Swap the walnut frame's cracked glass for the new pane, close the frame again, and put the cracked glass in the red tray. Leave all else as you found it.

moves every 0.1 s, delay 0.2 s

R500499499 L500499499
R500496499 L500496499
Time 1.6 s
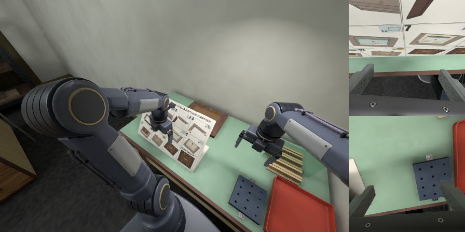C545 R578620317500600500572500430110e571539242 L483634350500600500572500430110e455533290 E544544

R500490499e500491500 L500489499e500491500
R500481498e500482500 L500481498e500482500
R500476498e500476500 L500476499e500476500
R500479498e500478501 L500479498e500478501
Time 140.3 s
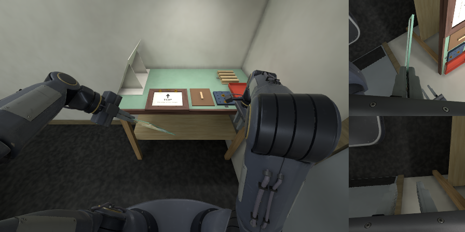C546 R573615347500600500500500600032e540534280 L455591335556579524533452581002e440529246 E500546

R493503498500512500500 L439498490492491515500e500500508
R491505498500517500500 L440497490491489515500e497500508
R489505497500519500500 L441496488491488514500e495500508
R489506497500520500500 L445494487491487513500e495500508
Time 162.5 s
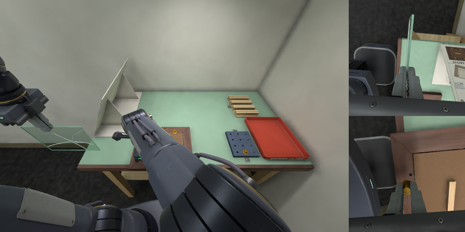C546 R471628312500600500500500600011e510538251 L391585318500600500500500600002e435530254 E500546

R501499500
hold
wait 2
R500508501
R498516503
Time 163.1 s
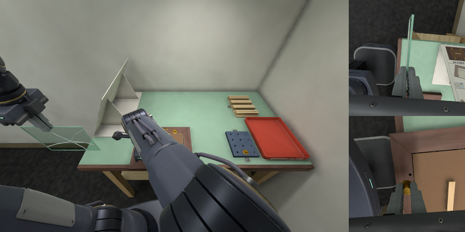C546 R471628312500600500500500600011e510539252 L391585318500600500500500600002e435530254 E500546

R498518504
R498515504
R499512501
R500510500
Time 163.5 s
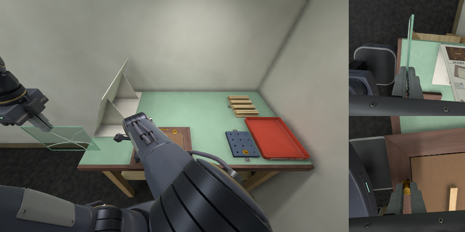C546 R470634314500600500500500600011e507540254 L391585318500600500500500600002e435530254 E500546

R501507499
R501506500
R501503499500499500500
hold
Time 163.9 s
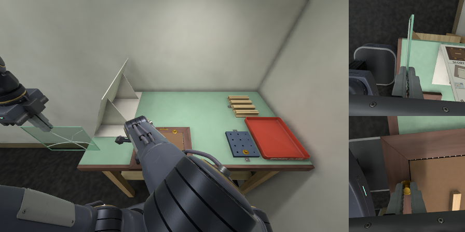C546 R470638314500600500500500600011e505541255 L391585318500600500500500600002e435530254 E500546

hold
R501501499
R501504499
R501505499
R501505500
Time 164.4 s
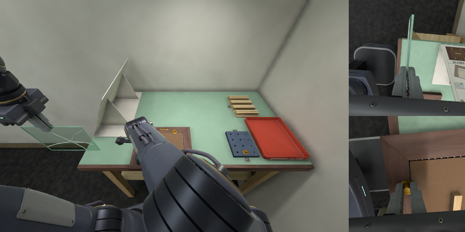C546 R470639314500600500499500600011e505542256 L391585318500600500500500600002e435530254 E500546

hold
R501505499
R501504499
R501503499
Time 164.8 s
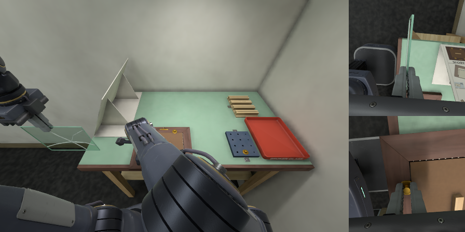C546 R469640315500600500499500600011e505542257 L391585318500600500500500600002e435530254 E500546

R501501499
R501499499
R501498499
Re497501497
R501497500
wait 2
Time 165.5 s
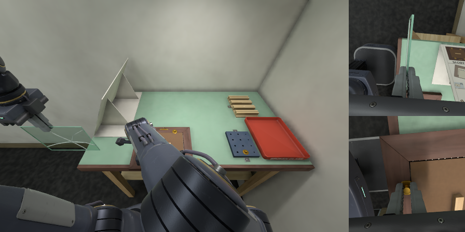C546 R470640314500600500499500600011e505542256 L391585318500600500500500600002e435530254 E500546

hold
hold
R501499499
hold
hold
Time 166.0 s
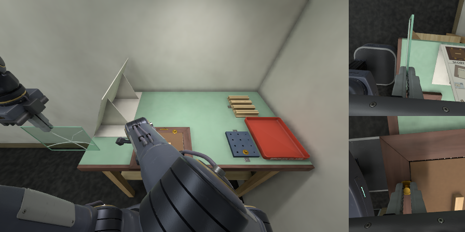C546 R470640314500600500499500600011e504542256 L391585318500600500500500600002e436530254 E500546

hold
R501499499500500500515
hold
hold
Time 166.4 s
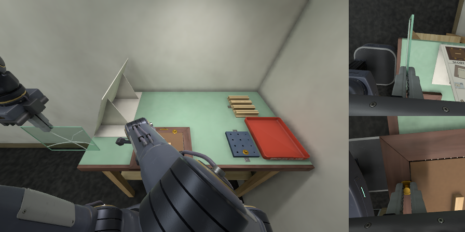C546 R470640314500600500499500600011e504542256 L391585318500600500500500600002e436530254 E500546

hold
hold
hold
hold
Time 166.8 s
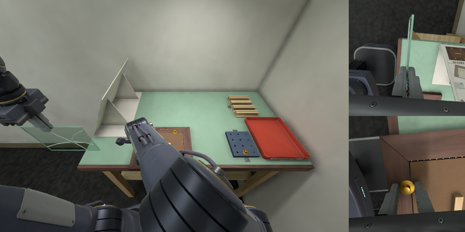C546 R470640314500600500499500600026e504542256 L391585318500600500500500600002e435530254 E500546

hold
hold
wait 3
R506488498500500500497
R512478497500500500497
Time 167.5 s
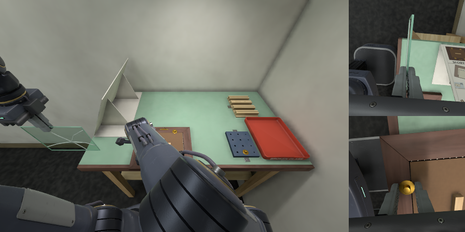C546 R470640314500600500499500600026e504542256 L391585318500600500500500600002e435530254 E500546

R525475496
R537480496500501500500e528485490
R547487498e531486492
R552492502e532487497
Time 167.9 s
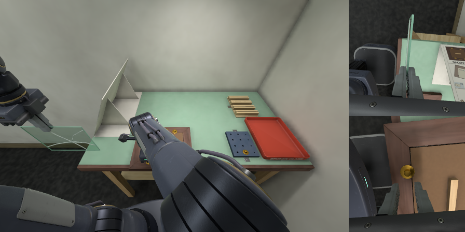C546 R477632314500600500500500600023e510539254 L391585318500600500500500600002e436530254 E500546

R556496505e533488501
R556499506e533489502
R556500506e532491503
R558500507e533492503
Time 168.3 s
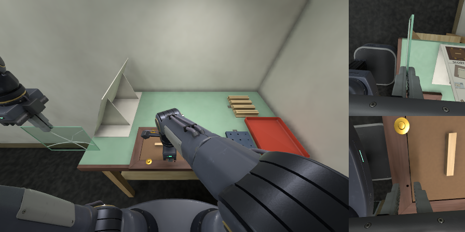C546 R497629315499600500500500600023e524533252 L390585318500600500500500600002e435530254 E500546

R557499507e532494503
R558500506e533495503
R556500506e532497503
R557500507e532498503
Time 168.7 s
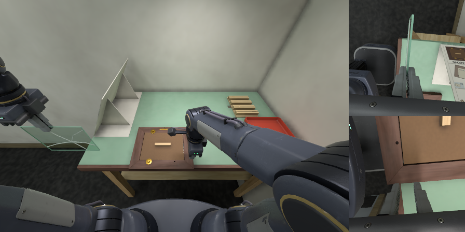C546 R520629318499600500500500600023e538530254 L390585318500600500500500600002e435530254 E500546

R557499507e530500503
R558499507e529500502
R557499507e526501503
R557499507e522502504
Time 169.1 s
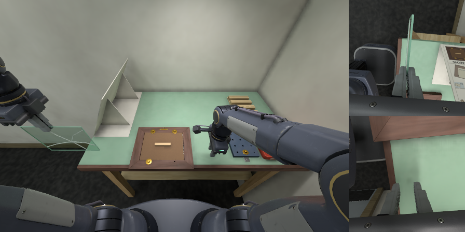C546 R543629320499600499500501600023e551529255 L390585318500600500500500600002e435530254 E500546

R556500507e518502505
R555500507e513502508
R551502505e508502510
R545504503e503502512
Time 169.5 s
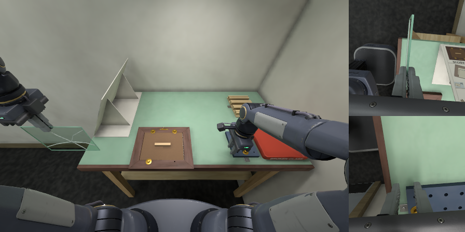C546 R566629323499600500500500600023e561530257 L390585318500600500500500600002e435530254 E500546

R539506502e500502514
R533507501e499501515
R520505500e500501510
Re500500504
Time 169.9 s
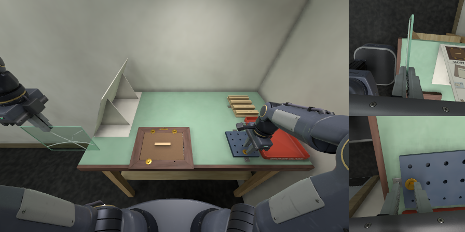C546 R584631325500600499500501600023e563531262 L390585318500600500500500600002e435530254 E500546

hold
hold
hold
hold
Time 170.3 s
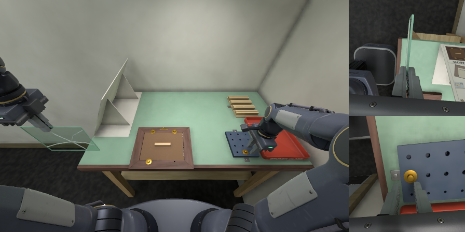C546 R588633325500600500500500600023e563531264 L390585318500600500500500600002e435530254 E500546

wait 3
R497506502
R495513505501500500500
R495516505
R497513502
